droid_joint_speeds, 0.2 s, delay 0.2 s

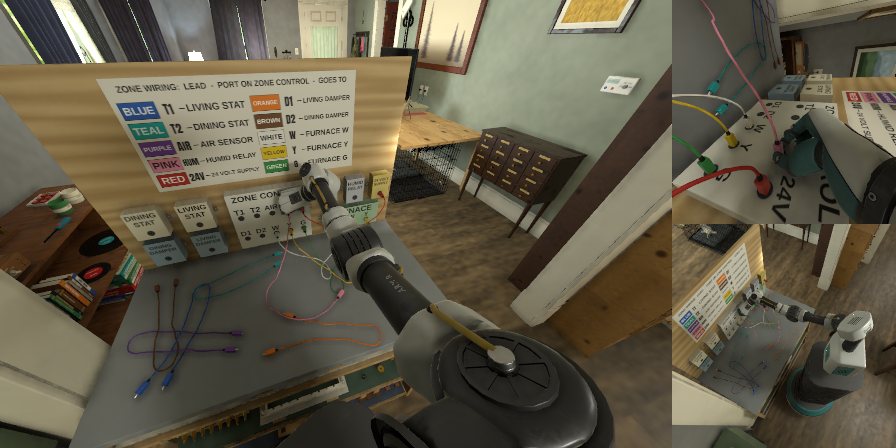R joints 61 19 40 54 -69 -115, 724 -338 1048, 68 -11 -72, 16 99 0, 0, tips 18 37 124, 17 59 127, 7 45 63, -10 43 56, -22 42 51. Torso joints 440. Base. Head -38 39. Camera 58 -55 1554, 61 -47 -63, -61 -79 0

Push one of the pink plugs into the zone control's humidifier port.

[-0.16, 0.01, 0.31, 0.00, -0.09, 0.17, 0.96, 0.002, -0.045, 0.010, -0.006, 0.058, 0.011, 0.000, 0.000, 0.000, 0.000, 0.000, 0.000, 0.000, 0.000, 0.000, 0.000, 0.000, 0.000, 0.00, 0.00, 0.00]
